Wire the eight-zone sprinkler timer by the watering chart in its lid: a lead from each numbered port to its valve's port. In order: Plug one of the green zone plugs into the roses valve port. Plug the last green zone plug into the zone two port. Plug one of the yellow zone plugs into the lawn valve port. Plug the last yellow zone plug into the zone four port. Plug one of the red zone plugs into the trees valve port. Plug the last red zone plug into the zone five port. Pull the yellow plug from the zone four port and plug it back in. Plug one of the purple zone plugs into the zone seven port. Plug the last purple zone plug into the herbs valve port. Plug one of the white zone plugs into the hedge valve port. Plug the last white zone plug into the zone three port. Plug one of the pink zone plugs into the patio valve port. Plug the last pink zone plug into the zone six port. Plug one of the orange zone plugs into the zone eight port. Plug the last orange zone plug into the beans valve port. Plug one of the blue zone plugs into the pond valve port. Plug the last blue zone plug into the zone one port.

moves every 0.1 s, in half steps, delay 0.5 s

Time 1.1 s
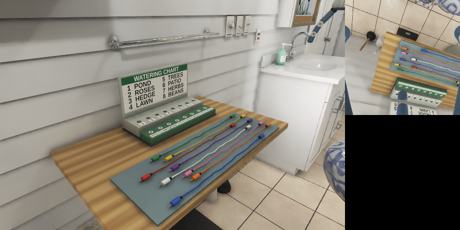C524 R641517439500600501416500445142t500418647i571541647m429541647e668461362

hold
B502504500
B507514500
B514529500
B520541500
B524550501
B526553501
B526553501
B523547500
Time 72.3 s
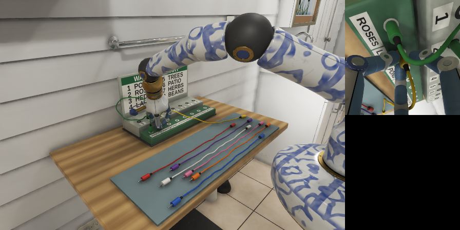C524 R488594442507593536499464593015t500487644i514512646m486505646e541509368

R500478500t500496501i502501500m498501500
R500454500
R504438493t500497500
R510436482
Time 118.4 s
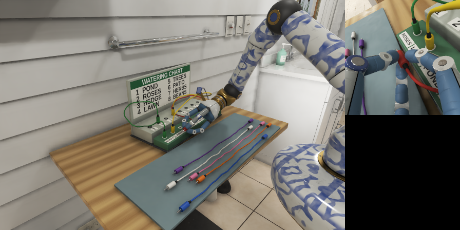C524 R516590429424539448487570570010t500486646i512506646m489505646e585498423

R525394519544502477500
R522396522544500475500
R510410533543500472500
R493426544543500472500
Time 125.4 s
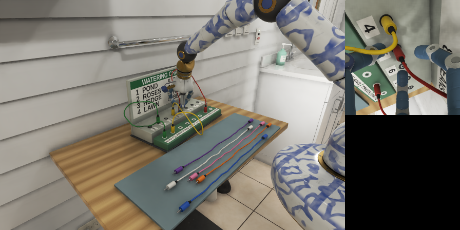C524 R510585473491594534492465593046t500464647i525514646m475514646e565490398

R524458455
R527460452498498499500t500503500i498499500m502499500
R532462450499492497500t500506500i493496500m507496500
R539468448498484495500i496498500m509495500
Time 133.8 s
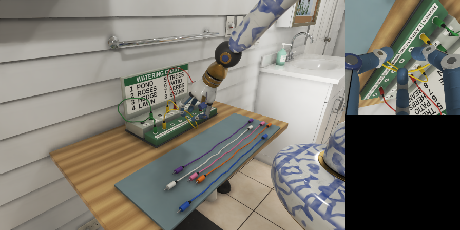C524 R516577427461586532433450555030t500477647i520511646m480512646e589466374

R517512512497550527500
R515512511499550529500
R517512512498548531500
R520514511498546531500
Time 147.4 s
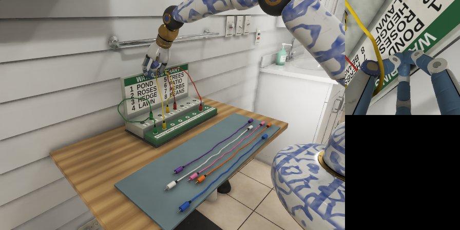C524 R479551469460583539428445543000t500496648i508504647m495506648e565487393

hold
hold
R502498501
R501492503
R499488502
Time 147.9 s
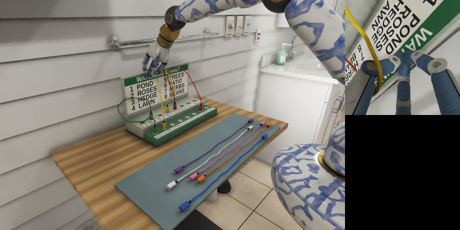C524 R479550470458581541431442543000t500496648i508504647m495506648e566485392

R499488502
R499488502
R501488504
R501486503
R501502498
R501506498500500500500
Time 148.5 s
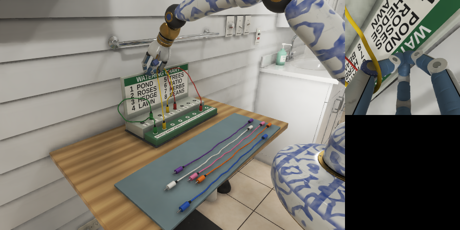C524 R479548470458581541431442543000t500496648i508504647m495506648e566485392

hold
hold
hold
hold
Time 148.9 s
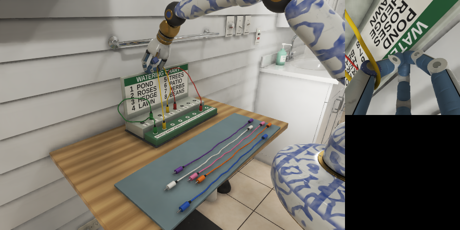C524 R479547471457581541431442543000t500496648i508504647m495506648e566485392

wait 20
R501500498
R503500497t500508495i489495493m509492493
Rt500498497i497499496m501497496
R503498497t500489499i505504499m492501499
R503500497t500488499i507505500m491503500
R503500497t500497500i501502501m498500501
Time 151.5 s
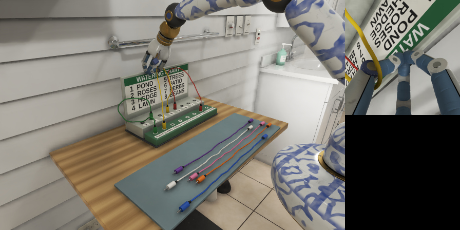C524 R479548470457581541431442543000t500496648i508504647m495506648e566485392

R503500497t500496501i503502501m496502501
R503498497t500493500i507504500m493504500
R506498496t500487500i512507500m488507500
Rt500489500i510506500
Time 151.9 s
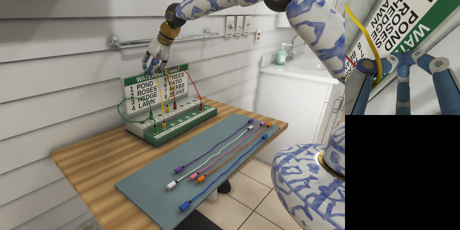C524 R479548470457581541431442543001t500492646i509504646m493505646e567485391

R505500498
R506500496t500499500i501501500m498501500
R506498496t500495500i504503500m495503500
R504498495t500491500i508505500m492505500
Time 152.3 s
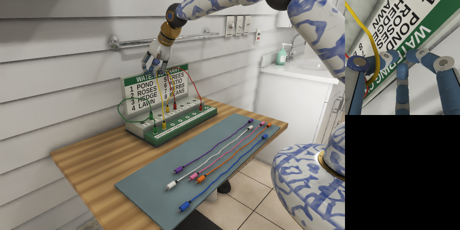C524 R480548469457581541431442543015t500484647i513508647m487508647e567484391

R504498495
R506498496
R506496496
R503498497i501500500
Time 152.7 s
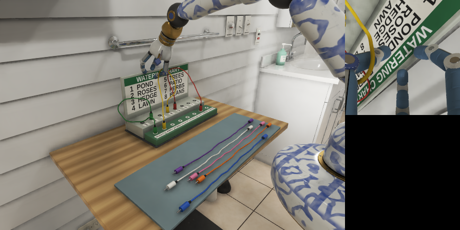C524 R481548468457581541431442543037t500473647i523513647m477513647e568483390

hold
R501500498
hold
hold
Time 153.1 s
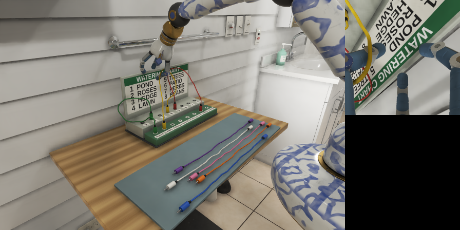C524 R482547467457581541431442543055t500464647i530518647m470518647e569481389

R506502506
R513504513
R516504516
R516504516
R514504513
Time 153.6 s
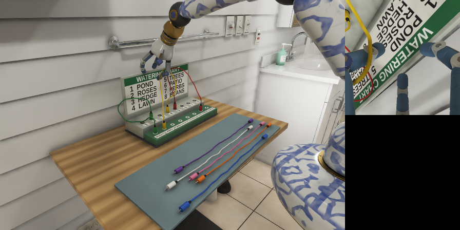C524 R482547467457581541431442543055t500464647i531518647m469518647e569481389

R514504513
hold
R503500503
hold
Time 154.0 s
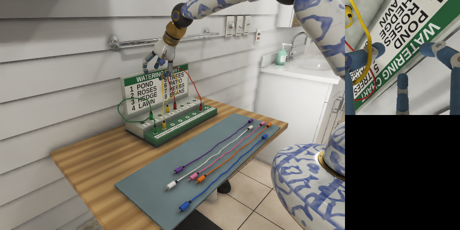C524 R484548469457581541431442543055t500464647i531518647m469518647e570481390

hold
R487498494502504505500
R473496487504506512500
R466494482506508515500
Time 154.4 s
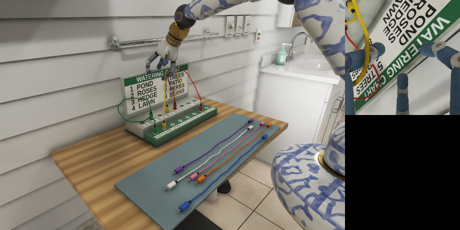C524 R487549471457581541431442543055t500464647i531518647m469518647e571481391

R467494485504508514500
R467496485504508512500
R468498487504506512500
R469498492503504510500
R472500497502504507500
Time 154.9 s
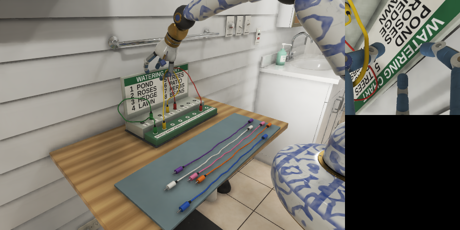C524 R484548470455579543434439543055t500464647i531518647m469518647e571481390

R471502499
R473500499
R477500500
R477500500
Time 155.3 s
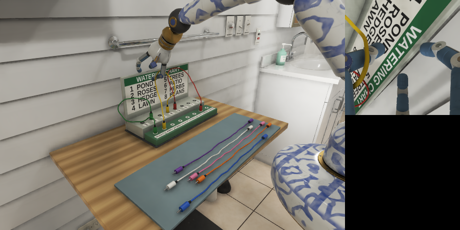C524 R477547467451573548442432545055t500464647i531518647m469518647e568481386

R474500502
R476500502
R487500502
R496500501
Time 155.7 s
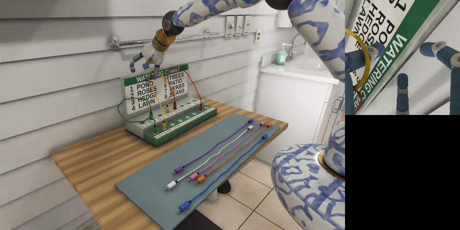C524 R471547467449571549445430546055t500464647i531518647m469518647e564484386

hold
hold
R499500497501500503500t500495500i504503500m496502500
R496500494504502508500t500489500i509505500m491505500
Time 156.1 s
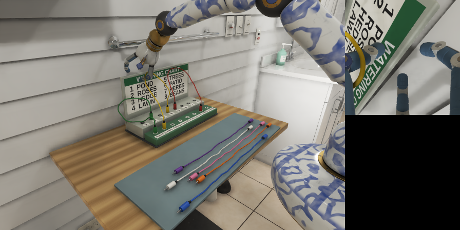C524 R466548467449571549445430545055t500464647i531518647m469518647e560488387

R492502493505504510500t500486500i513507500m487507500
R492502493504504508500
R492502491504502508500
R494502494504502508500
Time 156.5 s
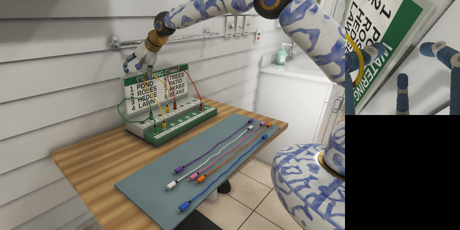C524 R465548467449571549445430545055t500464647i531518647m469518647e560488387

R492502493504502508500
R492504491504502508500
R491504490
R489502490
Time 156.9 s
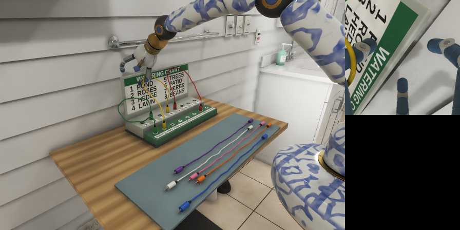C524 R463548466446567552450426544081t500451647i542524647m458524647e560488384

R488504492
R488504492
R489504490
R489504490
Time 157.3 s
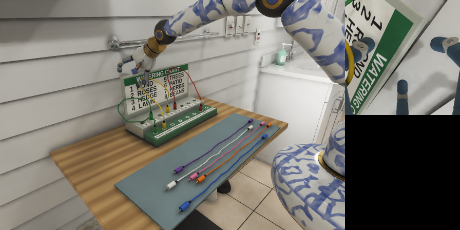C524 R462549464444562554455422543085t500450647i544525647m456525647e559487382

R488502492
R488502492
R489504490
R491504490
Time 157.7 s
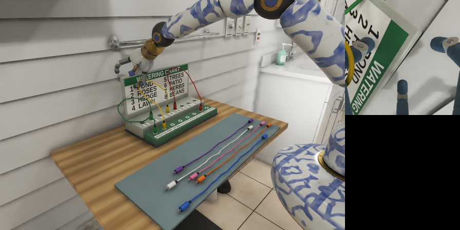C524 R459549462443562554455421543085t500450647i544525647m456525647e557489380

R494502494
R498500499
R506498506
R513500511
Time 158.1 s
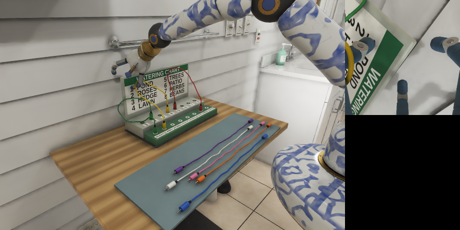C524 R457550460443562554455421543085t500450647i544525647m456525647e555490379

R516500514
R516500514
R517498512
R517498512
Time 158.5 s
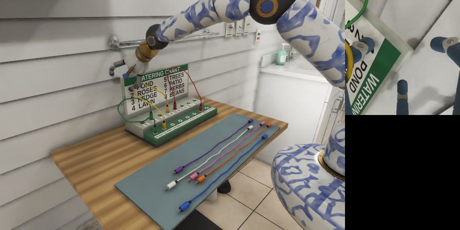C524 R455551459443562554455421543085t500450647i544525647m456525647e554491378

R516498514
R516502514
R516500514
R514498513
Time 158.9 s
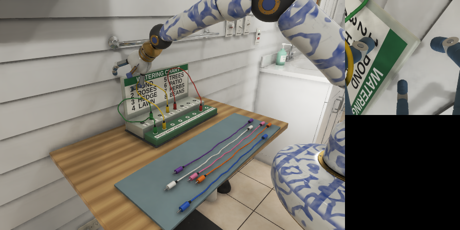C524 R458551462443562555455421543085t500450647i544525647m456525647e556490380

R510498508
hold
hold
hold
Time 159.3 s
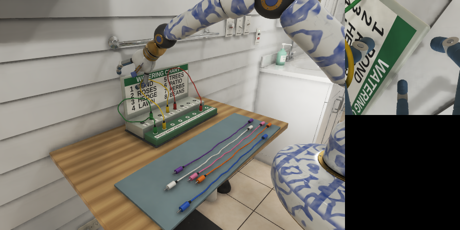C524 R462551464443562555455421543085t500450647i544525647m456525647e558488382

R511500512
R520498522
R527498526
R526498524
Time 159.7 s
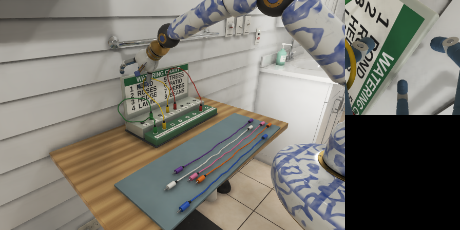C524 R464550466443562555455421543085t500450647i544525647m456525647e560487383

R526498524
R525496525
R527496526
R525498525
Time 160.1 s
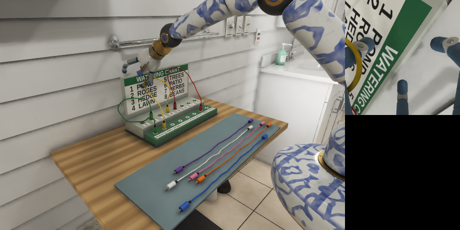C524 R467550469443562555455421543085t500450647i544525647m456525647e561487385

R525498525
R525498525
R525496525
R527496526
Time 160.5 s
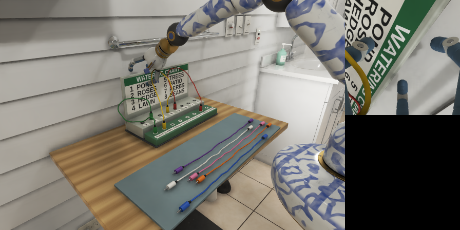C524 R472550474443562555455421543085t500450647i544525647m456525647e565485388

R528498524
R524498523
R516498516
hold
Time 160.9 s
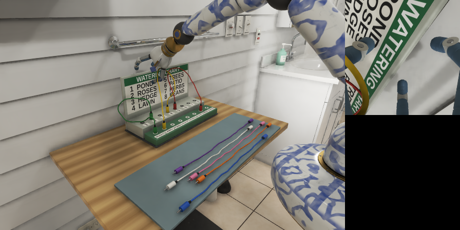C524 R477550480443562555455421543085t500450647i544525647m456525647e568484393

hold
hold
R489500490
R478500478t500499500
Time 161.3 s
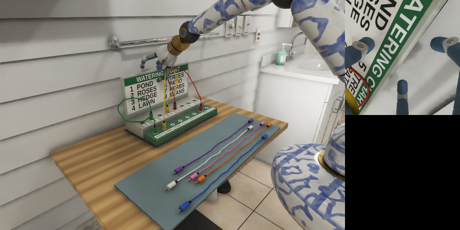C524 R482549485443562555455421543085t500449647i544525647m456525647e572483396

R472500471
R472500471
R471502473
R474502472
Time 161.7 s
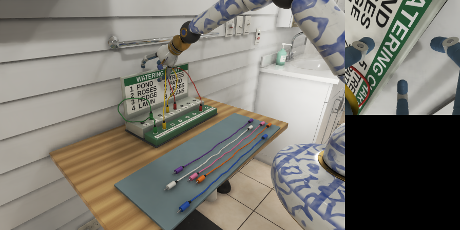C524 R482549485443562555456421543085t500449647i544525647m456525647e573483397

R474502472
R474500472
R471500473
R477500473
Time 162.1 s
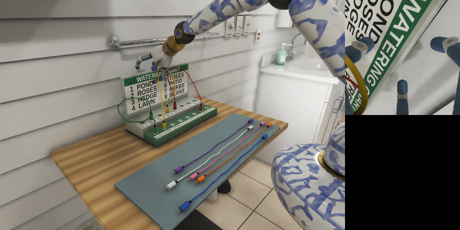C524 R477549479443562555455421543086t500449647i544525647m456525647e569483393

R501500473
R529498472
R542496470
R546496471
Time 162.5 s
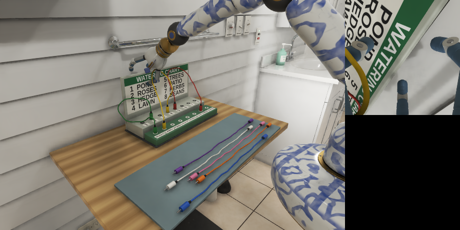C524 R471550473443562554455421543086t500449647i544525647m456525647e565485389

R543496472
R541496474
R527498484
R511500493
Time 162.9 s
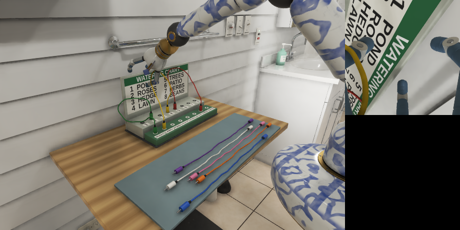C524 R472550467443562555456421543086t500449647i544525647m456525647e565483384

R500500500
hold
hold
hold
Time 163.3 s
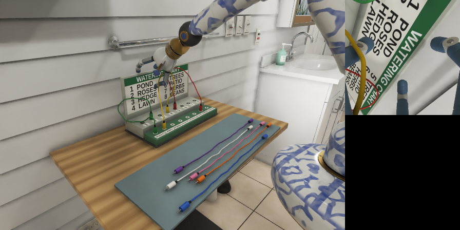C524 R481549462443561555456421543086t500449647i544525647m456525647e572476379

R515508493493494485500
R529518483488488468500
R537520479484484461500
R535524478481484462500
R536524481479484461500
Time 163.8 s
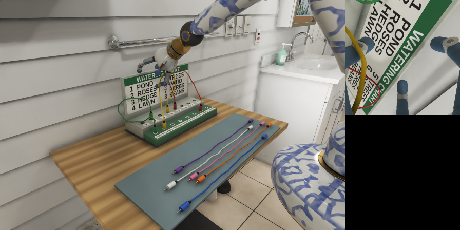C524 R482549462443562555455421543086t500449647i544525647m456525647e572476379

R536524481479482463500
R535524478479480463500
R536524481476480464500
R536524481476480464500
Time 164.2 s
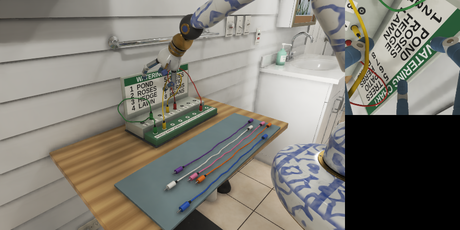C524 R488553458454577544437437544086t500449647i544525647m456525647e575475381

R536524481476480466500
R536516481478482471500
R536506481481486476500e489516513
R533490484488492485500e498502499
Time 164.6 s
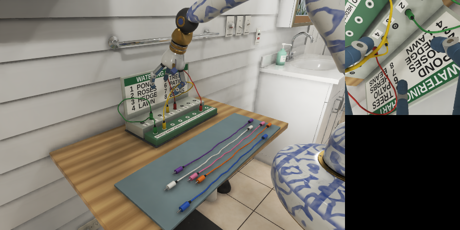C524 R496558453472592527418462542086t500449647i544525647m456525647e574477386

R526480486494496494500
R523474487
R523474489
R523474489
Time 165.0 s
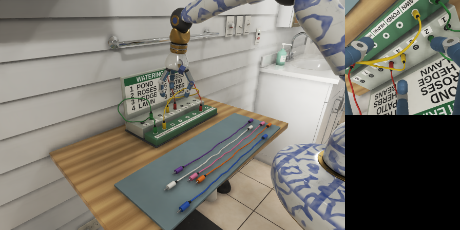C524 R504563449491599509407488534086t500449647i544525647m456525647e571481392

R522472491
R523474489
R521474488
R521474488
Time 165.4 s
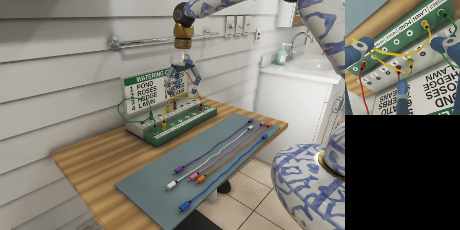C524 R510559446495600505406494532086t500449647i544525647m456525647e573480391

R520474490
R515484494
R505494498
hold
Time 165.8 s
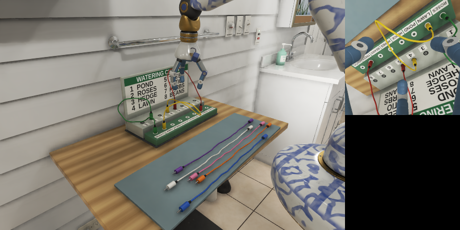C524 R514553443495600505406493532086t500449647i544525647m456525647e577476388

hold
hold
hold
hold
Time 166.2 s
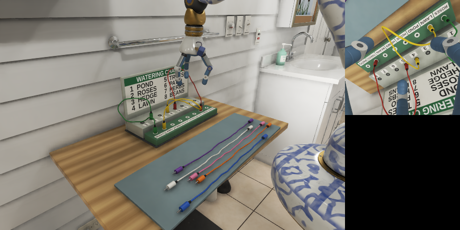C524 R518549442495600505406494532086t500449647i544525647m456525647e581473386

hold
hold
hold
R487502519498488506500t500505500i495498500m505497500
